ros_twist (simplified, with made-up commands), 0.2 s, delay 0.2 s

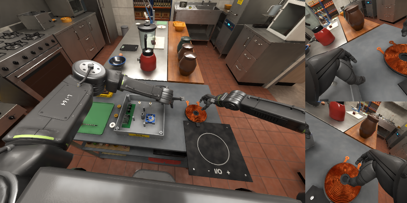R 536 -255 111, -3 29 -96, 100 -1 -3, 31, tips 13 9 105, 13 70 105, 5 36 62, -8 34 55, -18 33 50. L 533 -71 109, -3 -30 -95, -100 -4 4, 31, tips 13 -10 104, 12 -71 106, 5 -36 62, -9 -34 54, -18 -33 49. Base. Head 6 51. Camera 130 14 623, 62 6 -79, 10 -99 0

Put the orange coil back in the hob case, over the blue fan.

right_twist: {linear: {x: 0.002, y: -0.004, z: -0.001}, angular: {x: 0.02, y: 0.00, z: 0.00}}
right_gripper: {position: 0.031}
right_thumb: {thumb_x: 0.000, thumb_y: 0.000, thumb_z: 0.000}
right_index: {index_x: 0.000, index_y: 0.000, index_z: 0.000}
right_middle: {middle_x: 0.000, middle_y: 0.000, middle_z: 0.000}
right_ring: {ring_x: 0.000, ring_y: 0.000, ring_z: 0.000}
right_little: {little_x: 0.000, little_y: 0.000, little_z: 0.000}
left_twist: {linear: {x: 0.001, y: -0.003, z: -0.001}, angular: {x: 0.02, y: 0.00, z: 0.00}}
left_gripper: {position: 0.031}
left_thumb: {thumb_x: 0.000, thumb_y: 0.000, thumb_z: 0.000}
left_index: {index_x: 0.000, index_y: 0.000, index_z: 0.000}
left_middle: {middle_x: 0.000, middle_y: 0.000, middle_z: 0.000}
left_ring: {ring_x: 0.000, ring_y: 0.000, ring_z: 0.000}
left_little: {little_x: 0.000, little_y: 0.000, little_z: 0.000}
cmd_vel: {linear: {x: -0.004, y: -0.146}, angular: {z: -0.01}}
head: {pan: 0.00, tilt: 0.00}
